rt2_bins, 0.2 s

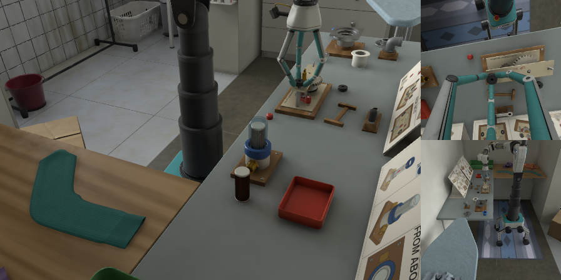R 379 -170 912, 0 -1 -100, 70 72 0, 21, tips 0 -14 199, 16 9 199, -15 10 199. Base. Camera 543 -1124 1377, -34 76 -56, 92 38 -5

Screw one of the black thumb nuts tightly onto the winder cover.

0 128 128 128 128 128 128 245 128 128 128 128 128 128 128 128 128 128 128 128
